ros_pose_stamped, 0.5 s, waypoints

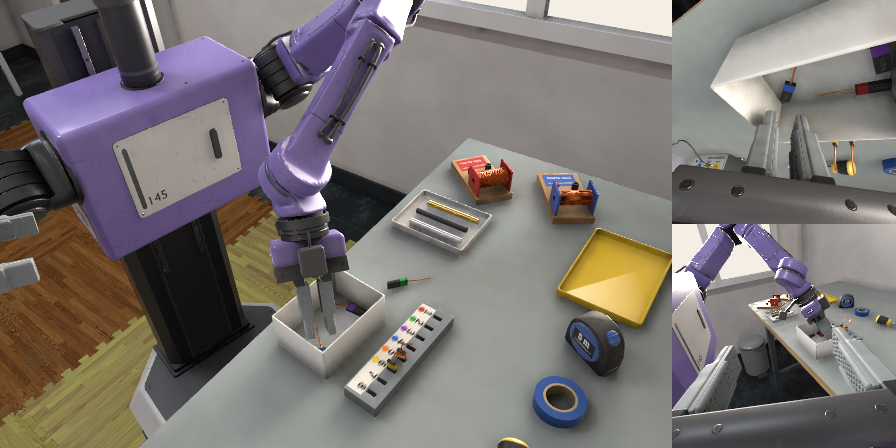R 298 -266 1037, 26 96 -13, 96 -25 9, 94. L 503 -10 863, 46 -27 -85, 43 90 -5, 17. Camera 917 -266 1452, -62 45 -65, 64 77 -7
right_pose: {position: {x: 0.2977, y: -0.2662, z: 1.0373}, orientation: {x: -0.575, y: -0.483, z: -0.542, w: 0.377}}
right_gripper: {position: 0.0940}
left_pose: {position: {x: 0.5032, y: -0.0096, z: 0.8633}, orientation: {x: 0.207, y: 0.938, z: -0.084, w: 0.263}}
left_gripper: {position: 0.0170}

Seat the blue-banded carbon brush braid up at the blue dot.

right_pose: {position: {x: 0.2978, y: -0.2662, z: 1.0372}, orientation: {x: -0.575, y: -0.483, z: -0.543, w: 0.377}}
left_pose: {position: {x: 0.5037, y: -0.0087, z: 0.8226}, orientation: {x: 0.230, y: 0.933, z: -0.085, w: 0.262}}
